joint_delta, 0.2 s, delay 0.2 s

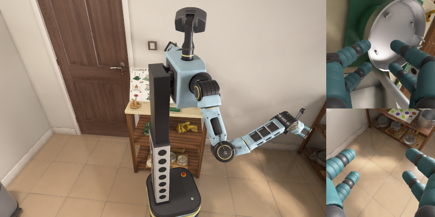R joints 1 36 13 113 -125 63 -106, 557 -340 275, 78 28 -56, 34 -94 0, 66, tips 19 -41 131, 19 41 131, -19 41 131, -19 -41 131. L joints 20 88 -53 59 -47 81 -133, 304 570 143, 0 -52 -85, 0 -85 52, 25, tips 19 20 131, 19 -21 131, -19 -21 131, -19 20 131. Torso joints 848. Base. Camera -278 -926 907, 17 81 -56, 98 -21 0

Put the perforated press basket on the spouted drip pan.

R500500500500500500500501t500499500i500500500m500500500r500500500 L502516503513508508506499t500500500i500500499m500499500r500500500 B500500500
